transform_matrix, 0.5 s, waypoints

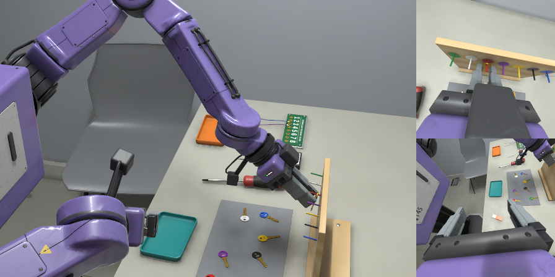R 381 -78 277, -18 81 -56, 98 18 -6, 94. L 656 252 129, 72 0 -69, 1 -100 0, 19. Camera 654 -720 827, -18 84 -51, 98 21 1
right matrix: -0.050 0.982 -0.184 0.381 0.564 0.179 0.806 -0.078 0.824 -0.064 -0.563 0.277; gripper: 0.094
left matrix: 0.692 0.007 0.722 0.656 0.006 -1.000 0.004 0.252 0.722 0.002 -0.692 0.129; gripper: 0.019

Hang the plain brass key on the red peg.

right matrix: -0.050 0.982 -0.184 0.380 0.564 0.180 0.806 -0.078 0.824 -0.064 -0.563 0.277
left matrix: 0.693 0.007 0.721 0.655 0.006 -1.000 0.004 0.251 0.721 0.002 -0.693 0.129; gripper: 0.036
